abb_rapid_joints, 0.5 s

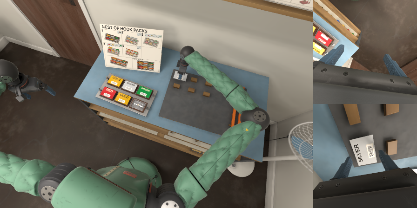R joints 102 43 -103 92 99 -84 -35, 856 -237 65, 0 0 -100, -99 13 0, 74. L joints 127 87 -90 130 116 -115 69, 445 470 291, 0 0 -100, -34 94 0, 110. Torso joints 465. Base. Camera 214 -148 1000, 37 5 -93, 17 -99 2
T_ROB_R: MoveAbsJ [102.4,42.6,-103.2,91.5,98.9,-84.4,-34.8], vmax, fine, tool0;
T_ROB_R: g_MoveTo 74.2;
T_ROB_L: MoveAbsJ [126.6,87.3,-90.2,130.3,116.2,-115.4,68.6], vmax, fine, tool0;
T_ROB_L: g_MoveTo 110.0;
Set_torso [464.9];
Set_base [0.0,0.0,0.0];

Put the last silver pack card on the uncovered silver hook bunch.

T_ROB_R: MoveAbsJ [101.1,42.6,-103.4,91.6,97.9,-83.4,-34.6], vmax, fine, tool0;
